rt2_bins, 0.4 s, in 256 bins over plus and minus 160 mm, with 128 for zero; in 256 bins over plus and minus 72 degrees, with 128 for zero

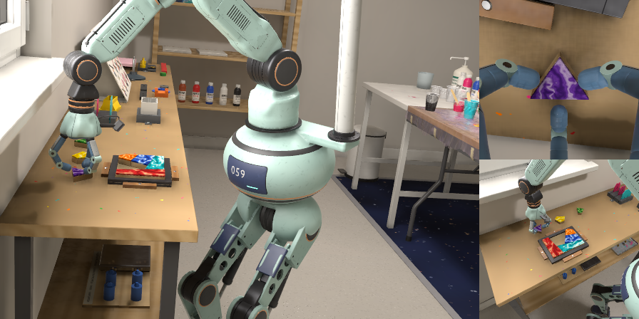R 503 -145 19, 0 0 -100, 87 49 0, 40, tips 0 -29 133, 24 14 132, -24 14 132. Base. Camera 1357 1045 499, -74 -61 -28, -65 75 10

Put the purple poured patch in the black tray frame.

0 128 128 127 128 128 128 197 128 132 128 125 126 128 131 126 128 128 128 128
